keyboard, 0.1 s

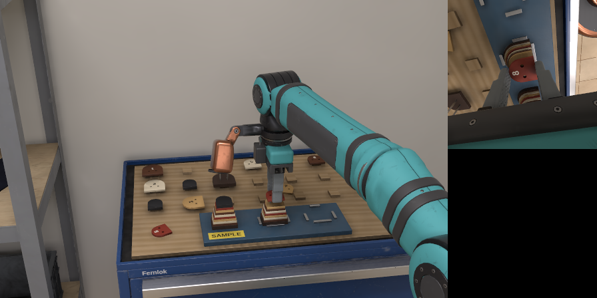R 103 609 1037, 0 100 0, 13 0 -99, 38. Base. Camera 705, 0 44 90, 100 1 0

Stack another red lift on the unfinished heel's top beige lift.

> f3 x38
